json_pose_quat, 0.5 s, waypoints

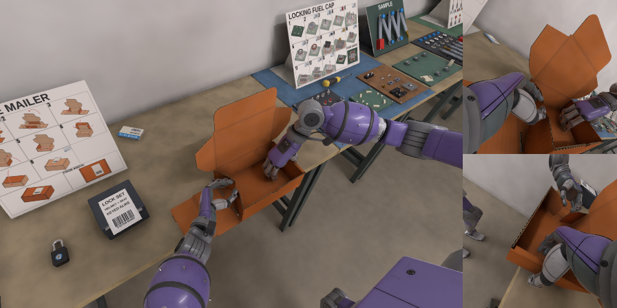R 474 -101 845, -2 -22 -97, 9 97 -22, 56, tips 16 11 124, 21 82 126, 4 82 126, -13 83 122. L 488 95 883, -1 -96 -26, -100 1 0, 22, tips 17 -41 120, 21 -73 126, 4 -82 124, -12 -90 122. Base. Camera 183 341 1520, 51 -39 -77, -57 -82 3
{"right": {"position": [0.474, -0.101, 0.845], "rotation": [0.005, -0.044, -0.993, 0.113], "gripper": 0.056, "thumb": [0.016, 0.011, 0.124], "index": [0.021, 0.082, 0.126], "middle": [0.004, 0.082, 0.126], "ring": [-0.013, 0.083, 0.122]}, "left": {"position": [0.488, 0.095, 0.883], "rotation": [0.430, 0.558, -0.566, 0.428], "gripper": 0.022, "thumb": [0.017, -0.041, 0.120], "index": [0.021, -0.073, 0.126], "middle": [0.004, -0.082, 0.124], "ring": [-0.012, -0.090, 0.122]}, "base": [0.000, 0.000, 0.000]}

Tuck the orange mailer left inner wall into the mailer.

{"right": {"position": [0.473, -0.102, 0.837], "rotation": [0.006, -0.044, -0.991, 0.123], "gripper": 0.063, "thumb": [0.015, 0.012, 0.124], "index": [0.021, 0.095, 0.125], "middle": [0.004, 0.084, 0.126]}, "left": {"position": [0.482, 0.172, 0.896], "rotation": [0.331, 0.516, -0.653, 0.445], "gripper": 0.052, "thumb": [0.015, -0.014, 0.125], "index": [0.021, -0.080, 0.126], "middle": [0.004, -0.079, 0.125], "ring": [-0.012, -0.081, 0.122]}}
